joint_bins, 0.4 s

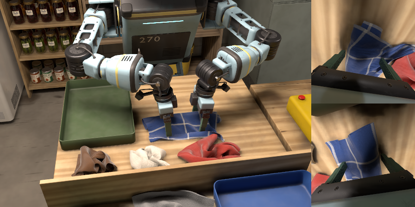R joints 114 20 -88 86 87 -85 -23, 542 -47 17, 0 9 -100, -100 0 0, 102. L joints 113 25 -86 89 87 -86 -26, 541 76 19, -1 -10 -99, 100 -1 -1, 102. Torso joints 368. Base. Camera 1441 -201 832, -78 10 -62, 14 99 -1

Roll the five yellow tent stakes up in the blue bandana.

128 131 128 138 127 128 135 222 127 131 128 138 127 128 136 223 128 128 128 128
